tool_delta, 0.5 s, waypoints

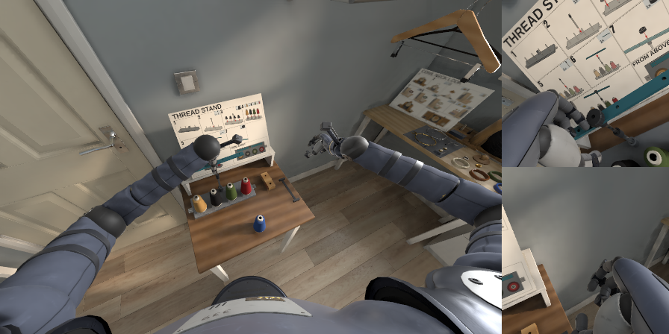R 233 495 500, -52 82 24, 41 0 91, 19, tips 17 23 106, 17 71 107, 7 43 74, -10 40 65, -21 40 59. L -158 516 429, 0 100 0, 49 0 -87, 20, tips 15 -21 125, 15 -68 125, 7 -44 74, -10 -40 66, -22 -39 60. Base. Camera 766, 0 77 63, 100 0 0

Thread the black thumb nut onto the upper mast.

R499500500500500500501t500500501i500500501m500500500r500500500l500500500 L540500499500500478503t500500500i500494501m500500500r500500500l500500500 B500500500
